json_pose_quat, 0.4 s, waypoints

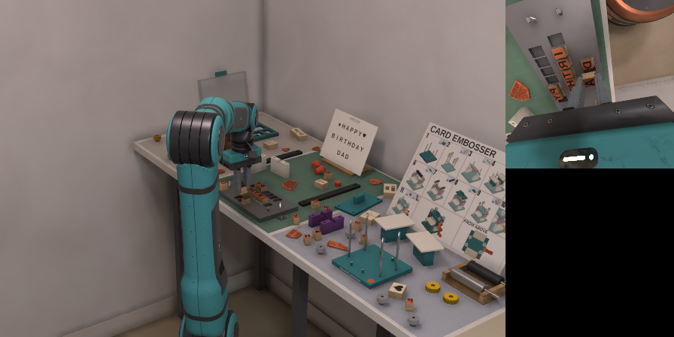R 471 179 861, 0 0 -100, -93 36 0, 19. Camera -1311 -1061 1904, 75 51 -41, 56 -83 0
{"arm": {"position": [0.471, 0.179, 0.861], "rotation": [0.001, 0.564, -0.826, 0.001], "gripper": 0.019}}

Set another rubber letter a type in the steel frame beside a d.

{"arm": {"position": [0.470, 0.178, 0.852], "rotation": [-0.002, 0.564, -0.826, -0.002], "gripper": 0.000}}
